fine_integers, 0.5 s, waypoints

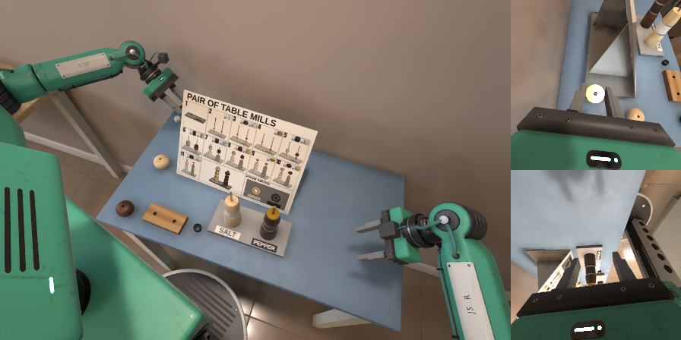R 483 -342 182, -22 45 -86, -90 -44 0, 60. L 577 348 165, 12 -71 -69, -99 -16 0, 33. Base. Camera 158 -213 806, 46 28 -84, 57 -82 4
48286,-34162,18201,-23715,14800,6401,5972,57683,34845,16466,19034,-16237,8133,3271,0,0,0

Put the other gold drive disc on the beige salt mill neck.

48210,-34174,18212,-23714,14796,6392,5872,49989,33098,22569,16837,-18025,7066,1808,-2,0,-7
